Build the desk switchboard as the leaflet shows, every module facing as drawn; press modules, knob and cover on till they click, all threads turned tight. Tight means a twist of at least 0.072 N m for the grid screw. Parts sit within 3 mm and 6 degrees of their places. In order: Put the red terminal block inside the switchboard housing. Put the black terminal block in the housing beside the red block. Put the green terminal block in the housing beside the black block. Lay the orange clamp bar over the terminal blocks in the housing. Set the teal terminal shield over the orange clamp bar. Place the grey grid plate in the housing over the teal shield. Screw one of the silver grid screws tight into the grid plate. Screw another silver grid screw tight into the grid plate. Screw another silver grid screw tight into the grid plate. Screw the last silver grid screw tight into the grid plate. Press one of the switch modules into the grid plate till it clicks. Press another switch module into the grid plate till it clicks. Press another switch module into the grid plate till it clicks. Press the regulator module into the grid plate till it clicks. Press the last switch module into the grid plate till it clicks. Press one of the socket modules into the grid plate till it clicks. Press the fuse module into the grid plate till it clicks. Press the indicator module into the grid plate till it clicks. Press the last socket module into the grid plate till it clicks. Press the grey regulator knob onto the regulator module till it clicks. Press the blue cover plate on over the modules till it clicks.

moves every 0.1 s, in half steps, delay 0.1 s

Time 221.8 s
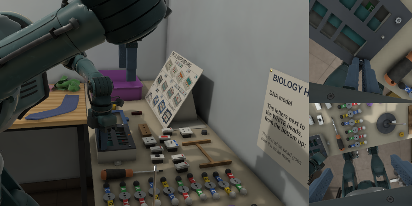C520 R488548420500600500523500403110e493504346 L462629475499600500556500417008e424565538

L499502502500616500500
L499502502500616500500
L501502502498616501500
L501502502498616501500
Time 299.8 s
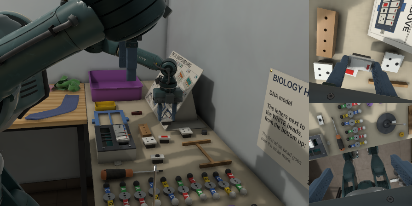C520 R488548420500600500523500403110e492503346 L517622527501600500598499520045e445544531

L431456428500498500500
L425476422500496500500
L422490418499496502500
L420498419499498502500
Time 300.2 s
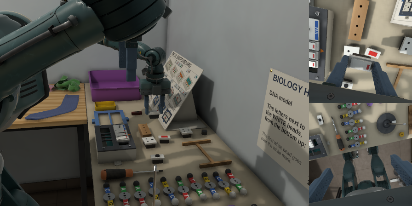C520 R488548420500600500523500403110e492504345 L503611512501600501597499523045e435537538

L420502419501498502500e482494509
L423506420e491494505
L436520431498498501500e500504500
L453536447498498501500
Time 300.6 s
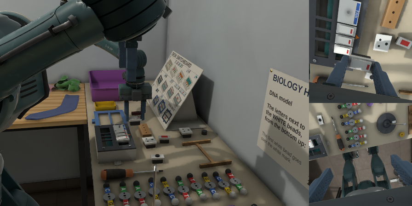C520 R488548420500600500523500403110e492504345 L486611494501600501597499524045e431536540

L472546469
L487544485
L494528495
hold
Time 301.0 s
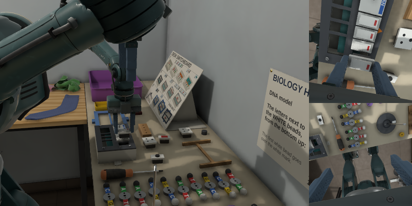C520 R488548420500600500523500403110e492504346 L480620486500600501597499525045e433540539

hold
hold
L501504498
L503508495498498501500
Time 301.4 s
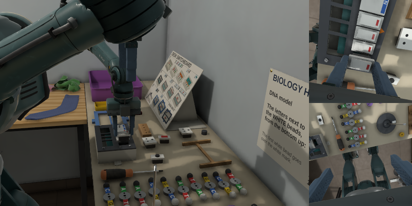C520 R488548420500600500523500403110e492504346 L479621486500600501597499525045e433541539

L503512495
L501514498
L500514500
L500512500
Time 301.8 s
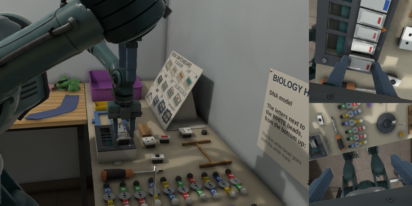C520 R488548420500600500523500403110e492504346 L480624485500600500597500526045e434542538

L500514500
L500514500
L500510500
hold
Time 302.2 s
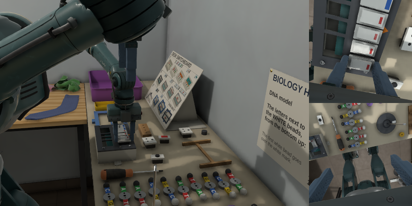C520 R488548420500600500523500403110e492504346 L480626485500600500597500526045e434543538

hold
hold
L500508500
L500514500
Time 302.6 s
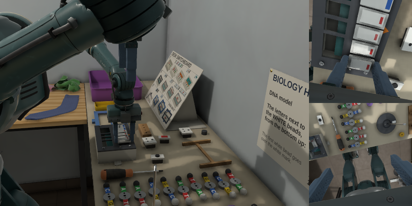C520 R488548420500600500523500403110e492504346 L480627485500600500597500526045e434544538

L500516500
L500518500
L500524500
L500526500
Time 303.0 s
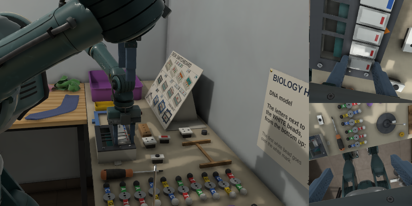C520 R488548420500600500523500403110e492504346 L480629485500600500597500526045e435544538

hold
hold
hold
L500514500
L500506500
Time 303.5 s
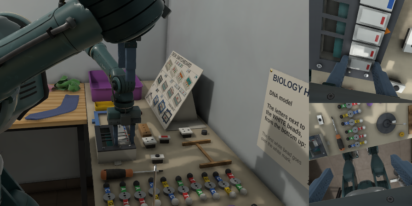C520 R487548420500600500523500403110e492504346 L480629485500600500597500526045e435545538

L500500500
L500496500
Le502490499
hold
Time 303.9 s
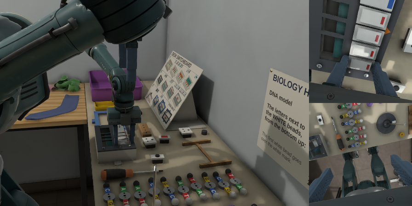C520 R488548420500600500523500403110e492504345 L480629485500600500597500526045e435545538

hold
hold
L500494500500500500510
hold
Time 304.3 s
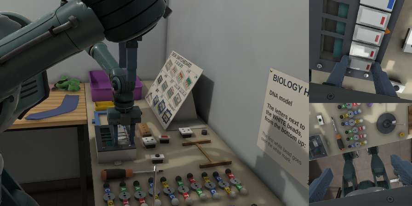C520 R488548420500600500523500403110e492504345 L480629485500600500597500526045e435544538

L500496500
hold
L500498500
L500474500
L504450505
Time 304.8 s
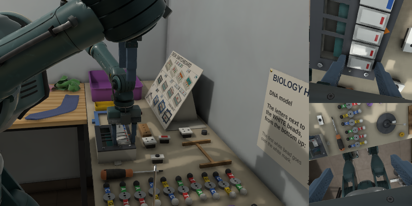C520 R488548420500600500523500403110e492504345 L480628485500600500597500526055e435544538

L523434522
L543430542501496502500
L565454560501494502500
L577488571500492500500
